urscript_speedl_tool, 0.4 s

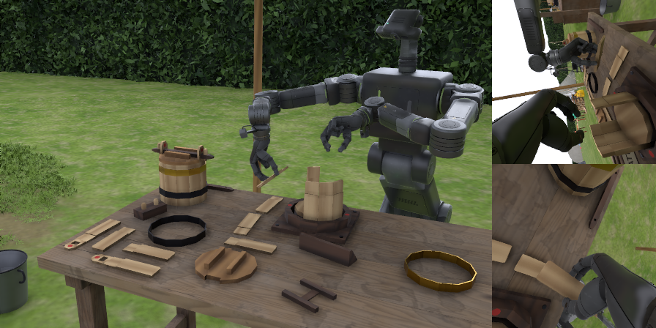R 89 538 1547, 57 77 -26, -58 61 54, 39, tips 15 21 124, 24 74 125, 7 74 125, -10 43 56, -22 42 51. L 290 413 1461, -30 53 -80, 95 12 -28, 23, tips 15 -28 124, 24 -66 125, 6 -65 125, -10 -40 66, -22 -39 59. Base. Camera 638, 0 31 95, 100 0 0

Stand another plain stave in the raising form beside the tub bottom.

speedl(in_tool([-0.028, -0.091, 0.045, 0.63, -0.26, 0.23]), a=5) # right
rq_move(192) # right
set_thumb([0.000, 0.000, 0.000]) # right
set_index([0.000, 0.000, 0.000]) # right
set_middle([0.000, 0.000, 0.000]) # right
set_ring([0.000, 0.000, 0.000]) # right
set_little([0.000, 0.000, 0.000]) # right
speedl(in_tool([0.115, -0.092, -0.066, 0.21, 0.06, -0.05]), a=5) # left
rq_move(216) # left
set_thumb([0.001, -0.009, -0.001]) # left
set_index([-0.001, 0.004, -0.001]) # left
set_middle([0.000, 0.004, -0.001]) # left
set_ring([0.000, 0.000, 0.000]) # left
set_little([0.001, -0.001, -0.002]) # left
set_base([0.000, 0.000, 0.000])
